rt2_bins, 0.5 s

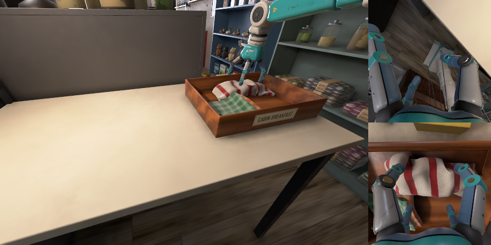R 542 -586 90, 13 -4 -99, -87 -49 -9, 114, tips 0 -64 123, 64 0 123, 0 63 123, -64 0 124. L 323 364 160, 1 -1 -100, 95 -32 1, 58, tips 0 35 123, 97 0 108, 0 -36 123, -96 0 108. Base. Head -31 35. Camera 151 -46 289, 69 -43 -58, -52 -85 0

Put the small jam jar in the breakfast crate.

0 124 129 160 128 128 128 24 128 128 128 128 128 128 128 128 128 128 128 128 128 128 128 128 128 128 137 128 128 128 128 128 128 128 128 128 128 128 128 128 128 128 128 128
